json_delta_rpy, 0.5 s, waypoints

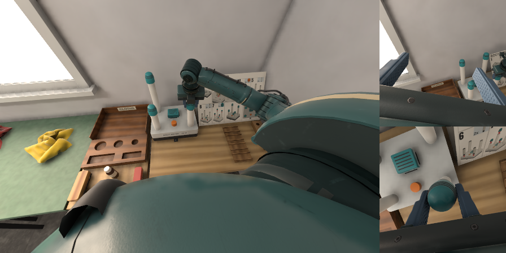R 497 -294 1008, 26 -16 -95, -50 -87 1, 43. L 423 144 1417, 80 -57 -18, -59 -71 -38, 110. Base. Head -32 50. Camera 95 -40 1416, 54 -33 -77, -52 -85 0

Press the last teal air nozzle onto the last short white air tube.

{"right": {"position": {"x": 4.4, "y": -3.1, "z": -9.6}, "rotation": {"roll": 0.0, "pitch": -0.1, "yaw": 0.0}, "grip": 0.30}}
